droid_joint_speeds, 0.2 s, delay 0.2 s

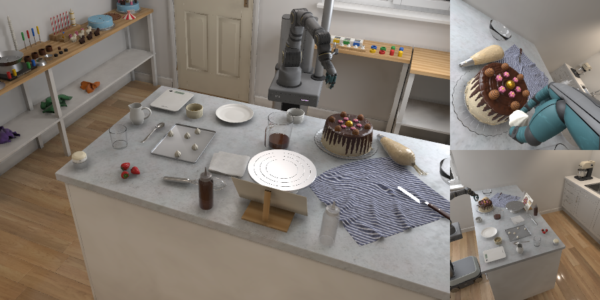R joints -16 9 12 88 1 47 -5, 488 242 248, 0 0 -100, 85 52 -1, 14, tips 12 20 104, 12 56 106, 6 38 54. Torso joints 576. Base. Camera 2428 275 1162, -79 -22 -57, -28 96 1

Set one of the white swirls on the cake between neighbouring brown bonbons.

[0.00, 0.00, 0.00, 0.00, 0.01, 0.00, -0.01, 1.00, 0.000, 0.000, 0.000, 0.000, 0.000, 0.000, 0.000, 0.000, 0.000, 0.000, 0.059, 0.170, -0.11]
